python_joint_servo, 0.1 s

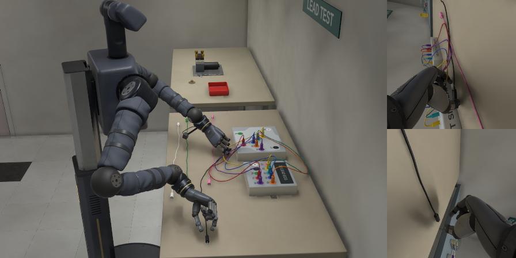R joints -52 46 -3 132 -37 -85 46, 214 -483 49, -21 -75 -63, 95 -30 5, 11, tips 15 29 124, 15 65 125, 6 43 74, -10 40 66, -21 39 60. L joints 47 41 -87 98 30 -17 -32, 526 62 12, 70 -8 -71, 12 99 0, 28, tips 14 -18 124, 15 -79 125, 6 -44 74, -10 -39 65, -22 -40 58. Torso joints 750. Base. Camera -218 -1632 1008, 29 85 -43, 94 -34 -2
right.servo_j([-0.901, 0.801, -0.051, 2.303, -0.637, -1.491, 0.804])
right.gripper.move(0.011)
right.move_thumb(0.015, 0.029, 0.124)
right.move_index(0.015, 0.065, 0.125)
right.move_middle(0.006, 0.043, 0.074)
right.move_ring(-0.010, 0.040, 0.066)
right.move_little(-0.021, 0.039, 0.060)
left.servo_j([0.825, 0.722, -1.510, 1.708, 0.524, -0.293, -0.552])
left.gripper.move(0.028)
left.move_thumb(0.014, -0.018, 0.124)
left.move_index(0.015, -0.079, 0.125)
left.move_middle(0.006, -0.044, 0.074)
left.move_ring(-0.010, -0.039, 0.065)
left.move_little(-0.022, -0.040, 0.058)
torso.move(0.750)
base.move(0.000, 0.000, 0.000)

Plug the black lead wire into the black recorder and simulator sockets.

left.servo_j([0.826, 0.722, -1.512, 1.707, 0.525, -0.294, -0.552])
left.gripper.move(0.032)
left.move_thumb(0.016, -0.016, 0.124)
left.move_index(0.015, -0.080, 0.125)
left.move_ring(-0.010, -0.040, 0.065)
left.move_little(-0.022, -0.039, 0.059)
